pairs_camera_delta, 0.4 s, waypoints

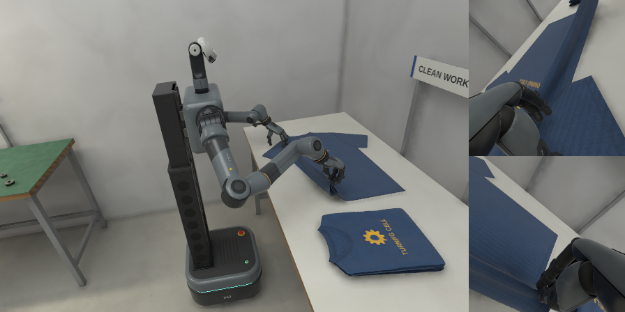R 420 99 1205, 14 85 51, 98 -19 5, 0, tips 15 38 123, 24 50 125, 6 51 124, -13 48 121. L 251 -70 1655, 12 86 50, -91 -10 39, 58, tips 17 -9 124, 27 -84 125, 6 -84 125, -16 -84 121. Base. Camera 1655, -11 -86 -51

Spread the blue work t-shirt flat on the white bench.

R: position x=-24 y=+14 z=+5 rotation rx=+0.2 ry=+0.9 rz=-1.5 thumb thumb_x=+6 thumb_y=+34 thumb_z=-18 index index_x=-2 index_y=-21 index_z=-11 middle middle_x=+0 middle_y=-10 middle_z=-6 ring ring_x=+0 ring_y=+0 ring_z=+0 | L: position x=+2 y=+18 z=+11 grip=-1 thumb thumb_x=+0 thumb_y=+0 thumb_z=+0 index index_x=+0 index_y=+0 index_z=+0 middle middle_x=+0 middle_y=+0 middle_z=+0 ring ring_x=+0 ring_y=+0 ring_z=+0
